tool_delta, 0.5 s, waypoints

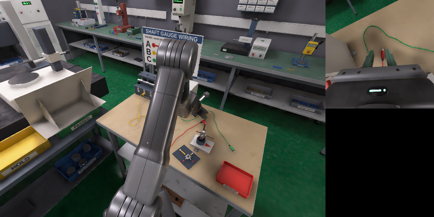R 247 627 689, 51 80 33, 55 0 -84, 34. Base. Camera 681, 0 64 77, 100 0 0

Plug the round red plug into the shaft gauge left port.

R479508524494499508500 B500500500
